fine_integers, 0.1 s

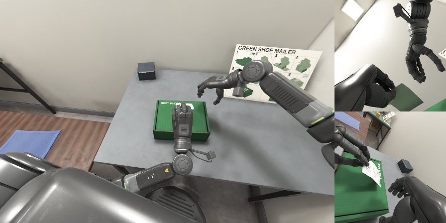R 536 4 172, 2 8 -100, 24 97 8, 60, tips 15 9 124, 21 85 125, 4 84 125, -12 85 121, -27 87 109. L 435 83 181, 90 30 -32, -30 -10 -95, 0, tips 15 -42 124, 21 -52 125, 4 -53 125, -12 -49 120, -28 -49 109. Base. Head 20 51. Camera 74 26 624, 57 22 -79, 35 -94 -1
53638,374,17198,3859,31062,1257,6027,1493,942,12417,2092,8499,12500,419,8440,12525,-1246,8471,12138,-2739,8734,10938,43458,8322,18105,-16077,11637,-8327,0,1542,-4186,12354,2121,-5212,12513,377,-5257,12548,-1229,-4919,12035,-2780,-4919,10918,0,0,0,3577,8884

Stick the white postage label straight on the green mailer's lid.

53674,351,17174,3859,31064,1262,6026,1497,932,12416,2089,8433,12500,420,8457,12528,-1244,8487,12140,-2703,8677,10939,43615,7352,16128,-15549,11000,-8608,0,1719,-5559,11818,2015,-4195,12072,398,-4804,12300,-1230,-4920,12032,-2801,-4979,10913,0,-15,1,3602,8863
